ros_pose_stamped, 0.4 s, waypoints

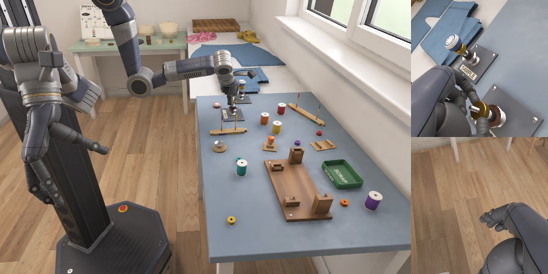R 347 -274 255, 52 20 -83, -15 -94 -32, 96, tips 15 -12 123, 21 106 124, 4 106 125, -13 107 122, -28 104 102. L 411 455 59, 1 0 -100, 7 -100 1, 11, tips 18 -29 107, 17 -64 108, 6 -45 63, -10 -43 56, -22 -42 51. Base. Camera 704 -524 591, -32 76 -57, 92 39 -1
right_pose: {position: {x: 0.3469, y: -0.2744, z: 0.2545}, orientation: {x: -0.949, y: 0.115, z: -0.260, w: 0.135}}
right_gripper: {position: 0.0960}
right_thumb: {thumb_x: 0.0149, thumb_y: -0.0120, thumb_z: 0.1231}
right_index: {index_x: 0.0211, index_y: 0.1056, index_z: 0.1242}
right_middle: {middle_x: 0.0039, middle_y: 0.1063, middle_z: 0.1253}
right_ring: {ring_x: -0.0126, ring_y: 0.1067, ring_z: 0.1216}
right_little: {little_x: -0.0282, little_y: 0.1044, little_z: 0.1022}
left_pose: {position: {x: 0.4105, y: 0.4547, z: 0.0592}, orientation: {x: 0.999, y: 0.033, z: 0.003, w: 0.003}}
left_gripper: {position: 0.0108}
left_thumb: {thumb_x: 0.0176, thumb_y: -0.0289, thumb_z: 0.1067}
left_index: {index_x: 0.0175, index_y: -0.0644, index_z: 0.1082}
left_middle: {middle_x: 0.0064, middle_y: -0.0450, middle_z: 0.0627}
left_ring: {ring_x: -0.0101, ring_y: -0.0427, ring_z: 0.0558}
left_little: {little_x: -0.0219, little_y: -0.0416, little_z: 0.0511}
base: {forward: 0.0000, left: 0.0000, turn_left: 0.000}

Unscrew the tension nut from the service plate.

right_pose: {position: {x: 0.3470, y: -0.2744, z: 0.2545}, orientation: {x: -0.949, y: 0.115, z: -0.260, w: 0.134}}
left_pose: {position: {x: 0.4113, y: 0.4528, z: 0.0593}, orientation: {x: 0.888, y: 0.460, z: 0.001, w: 0.001}}
left_gripper: {position: 0.0000}
left_thumb: {thumb_x: 0.0186, thumb_y: -0.0408, thumb_z: 0.1015}
left_index: {index_x: 0.0197, index_y: -0.0526, index_z: 0.1025}
left_middle: {middle_x: 0.0064, middle_y: -0.0445, middle_z: 0.0630}
left_ring: {ring_x: -0.0103, ring_y: -0.0428, ring_z: 0.0556}
left_little: {little_x: -0.0214, little_y: -0.0415, little_z: 0.0512}
base: {forward: 0.0000, left: -0.0001, turn_left: 0.000}
